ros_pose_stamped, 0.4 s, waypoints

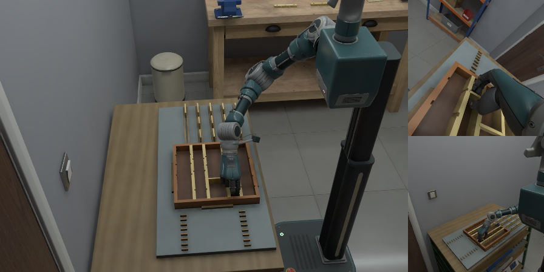R 414 110 873, 0 5 -100, 4 100 5, 20, tips 15 30 124, 24 65 125, 6 65 125, -10 42 59, -22 41 53. Base. Camera 574 1251 2147, -3 -75 -66, -100 6 -2
pose: {position: {x: 0.4139, y: 0.1101, z: 0.8728}, orientation: {x: -0.020, y: -1.000, z: -0.023, w: 0.000}}
gripper: {position: 0.0198}
thumb: {thumb_x: 0.0148, thumb_y: 0.0297, thumb_z: 0.1240}
index: {index_x: 0.0240, index_y: 0.0646, index_z: 0.1254}
middle: {middle_x: 0.0060, middle_y: 0.0646, middle_z: 0.1250}
ring: {ring_x: -0.0104, ring_y: 0.0418, ring_z: 0.0588}
little: {little_x: -0.0222, little_y: 0.0406, little_z: 0.0532}
base: {forward: 0.0000, left: 0.0000, turn_left: 0.000}

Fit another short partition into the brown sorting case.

pose: {position: {x: 0.4281, y: 0.0683, z: 0.9076}, orientation: {x: -0.113, y: -0.993, z: -0.020, w: -0.001}}
gripper: {position: 0.0219}
thumb: {thumb_x: 0.0149, thumb_y: 0.0286, thumb_z: 0.1240}
index: {index_x: 0.0240, index_y: 0.0658, index_z: 0.1254}
middle: {middle_x: 0.0060, middle_y: 0.0655, middle_z: 0.1251}
ring: {ring_x: -0.0103, ring_y: 0.0413, ring_z: 0.0638}
little: {little_x: -0.0216, little_y: 0.0395, little_z: 0.0579}
